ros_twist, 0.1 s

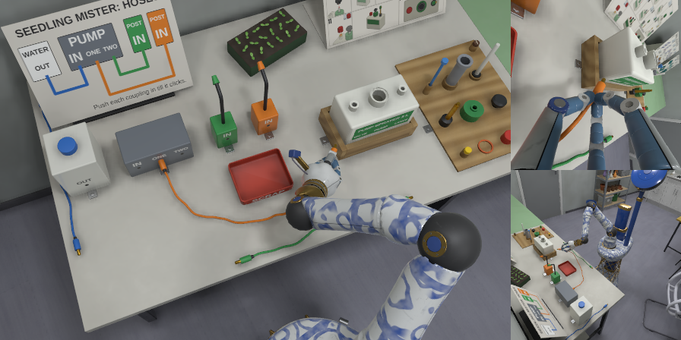R 479 -304 119, 40 -73 -56, -62 -66 42, 1, tips 0 -10 147, 5 3 145, -8 7 147. Base. Camera 175 170 1242, 32 -25 -91, -58 -81 2

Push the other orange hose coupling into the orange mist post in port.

twist: {linear: {x: 0.105, y: 0.073, z: -0.013}, angular: {x: -0.07, y: -0.04, z: 0.70}}
gripper: {position: 0.000}
thumb: {thumb_x: 0.000, thumb_y: 0.000, thumb_z: 0.000}
index: {index_x: 0.000, index_y: 0.000, index_z: 0.000}
middle: {middle_x: 0.000, middle_y: 0.000, middle_z: 0.000}
cmd_vel: {linear: {x: 0.000, y: 0.000}, angular: {z: 0.00}}
